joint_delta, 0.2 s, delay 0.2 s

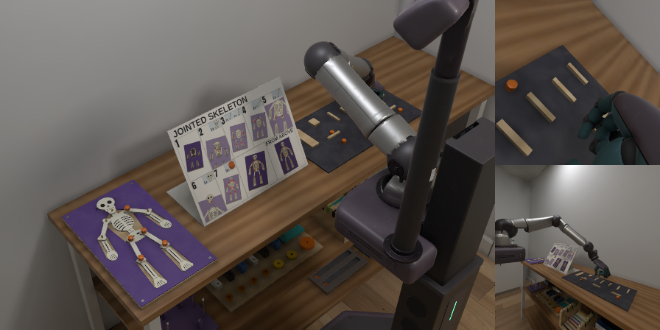R joints 4 72 -52 83 56 21 10, 526 -405 64, 0 2 -100, 23 -97 -2, 13, tips 18 27 106, 18 67 108, 6 44 74, -10 40 66, -22 39 60. Torso joints 738. Base. Camera -560 1057 1364, 57 -49 -66, -65 -76 0

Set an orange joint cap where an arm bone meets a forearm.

R517659365230450680767500t500500500i500500500m500500500r500500500l500500500 B500500500
